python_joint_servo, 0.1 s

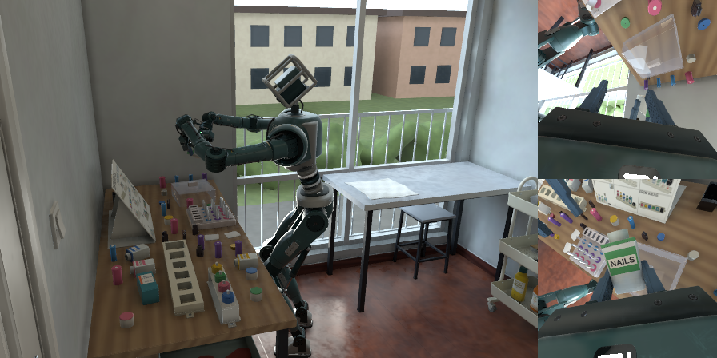R joints 77 43 -68 94 -79 66 -17, 530 -91 253, 18 64 -74, 91 -40 -13, 45. L joints 83 32 -65 87 107 -88 132, 485 55 288, -12 -54 -83, 97 -25 2, 66. Torso joints 369. Base. Camera -79 2054 853, 10 -94 -32, -99 -11 1
right.servo_j([1.348, 0.758, -1.182, 1.649, -1.386, 1.159, -0.293])
right.gripper.move(0.045)
left.servo_j([1.443, 0.562, -1.135, 1.524, 1.876, -1.528, 2.300])
left.gripper.move(0.066)
torso.move(0.369)
base.move(0.000, 0.000, 0.000)

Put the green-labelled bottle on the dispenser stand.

right.servo_j([1.231, 0.763, -1.164, 1.795, -1.425, 0.984, -0.360])
right.gripper.move(0.030)
left.servo_j([1.439, 0.544, -1.133, 1.511, 1.880, -1.511, 2.347])
